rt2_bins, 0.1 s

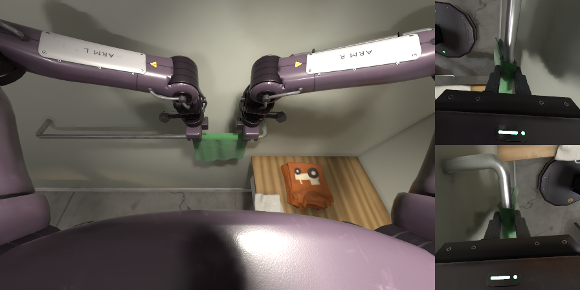R 459 -108 766, 16 0 -99, -99 0 -16, 23. L 459 76 765, 16 0 -99, 99 0 16, 23. Base. Head 0 58. Camera 125 0 1236, 53 0 -85, 0 -100 0

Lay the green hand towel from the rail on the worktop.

0 128 128 130 128 128 128 208 128 128 129 128 128 128 208 128 128 128 128 128
